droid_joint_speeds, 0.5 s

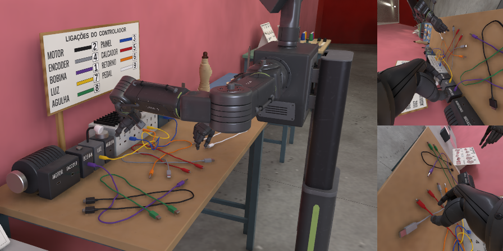R joints 54 35 -92 137 20 -72 31, 330 9 81, 26 -10 -96, 38 93 1, 18, tips 12 18 105, 13 60 105, 6 37 62, -9 34 55, -18 33 49. L joints 82 94 -84 109 129 -55 -105, 451 371 238, 57 -4 -82, 8 100 0, 17, tips 13 -18 104, 13 -60 105, 6 -36 62, -8 -34 56, -18 -33 50. Torso joints 780. Base. Camera -156 1332 652, 36 -87 -33, -92 -39 2

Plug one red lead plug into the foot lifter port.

[-0.07, -0.12, -0.04, -0.11, -0.09, -0.01, 0.04, 0.78, 0.000, 0.000, 0.000, 0.000, 0.000, 0.000, 0.000, 0.000, 0.000, 0.000, 0.000, 0.000, 0.000, 0.000, 0.000, 0.00, 0.00, 0.00, 0.00, 0.00, 0.00, 0.00, 0.79, 0.000, 0.000, 0.000, 0.000, 0.000, 0.000, 0.000, 0.000, 0.000, 0.000, 0.000, 0.000, 0.000, 0.000, 0.000, 0.000, 0.000, 0.000, 0.000]
